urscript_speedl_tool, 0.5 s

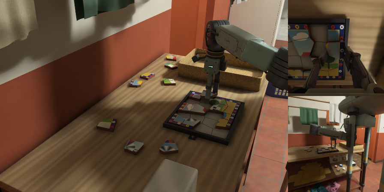R 264 508 1003, 0 100 1, 46 -1 89, 48. Base. Camera 560, 0 47 88, 100 0 0

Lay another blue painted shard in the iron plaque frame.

speedl(in_tool([0.002, 0.001, 0.013, 0.00, 0.00, 0.00]), a=5)
rq_move(166)
set_base([0.000, 0.000, 0.000])
